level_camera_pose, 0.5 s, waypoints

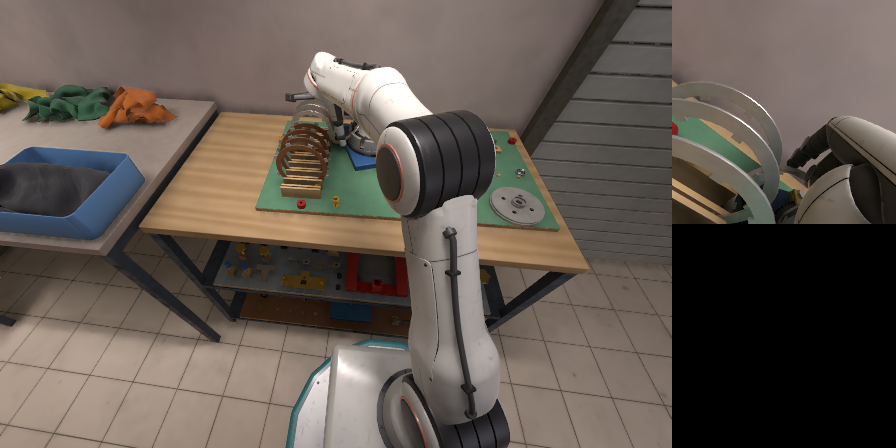R 37 485 797, 20 96 18, 19 -22 96, 91, tips 22 -10 177, 21 141 178, 9 63 90, -14 60 80, -31 59 72. Base. Head 5 52. Camera 1313, 0 78 62, 100 0 0
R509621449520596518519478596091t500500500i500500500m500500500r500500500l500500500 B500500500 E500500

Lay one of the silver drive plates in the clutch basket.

R509618449525595518517477596076t500516503i500484503r500502499l501500500
